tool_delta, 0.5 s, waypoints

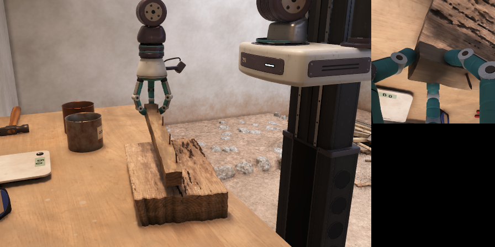R -83 219 853, -2 100 0, 14 0 -99, 33, tips 0 -27 121, 18 10 122, -20 11 122. Camera 1246, 0 29 96, 100 0 0

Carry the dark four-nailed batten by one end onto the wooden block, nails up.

R522490548500501503485t499511497i460487466m543486462
